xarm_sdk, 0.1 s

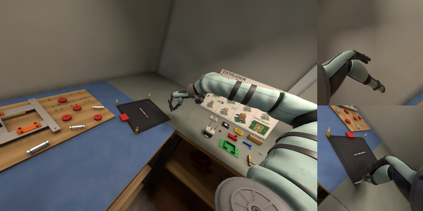R 484 -451 82, -1 0 -100, 95 31 -1, 2, tips 12 33 105, 20 47 106, 5 48 105. L 556 429 355, 69 13 -71, -70 -12 -70, 79, tips 12 7 104, 18 -85 106, 3 -85 105. Base. Head -42 20. Camera 250 -62 377, 54 -63 -56, -63 -74 23
right.set_servo_cartesian([484.3, -451.1, 81.5, -179.5, -0.2, 108.0])
right.set_gripper_position(19)
right.move_thumb(12.1, 33.0, 104.6)
right.move_index(19.9, 46.5, 105.6)
right.move_middle(5.2, 48.1, 104.7)
left.set_servo_cartesian([556.0, 428.9, 355.3, -135.2, 0.5, -79.5])
left.set_gripper_position(836)
left.move_thumb(12.4, 6.6, 104.4)
left.move_index(17.8, -85.1, 105.6)
left.move_middle(3.5, -85.5, 105.3)
base.move(0.0, 0.0, 0.0)
head.move(-41.9, 20.0)

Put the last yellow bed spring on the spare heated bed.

right.set_servo_cartesian([482.1, -453.6, 81.9, -179.5, -0.2, 108.0])
right.set_gripper_position(0)
right.move_thumb(13.2, 38.6, 102.9)
right.move_index(19.0, 42.9, 104.3)
right.move_middle(5.1, 46.7, 104.4)
left.set_servo_cartesian([556.2, 429.0, 355.2, -135.2, 0.4, -79.5])
left.set_gripper_position(837)
left.move_thumb(12.4, 6.7, 104.6)
left.move_index(17.7, -84.7, 105.4)
left.move_middle(3.5, -84.8, 105.5)
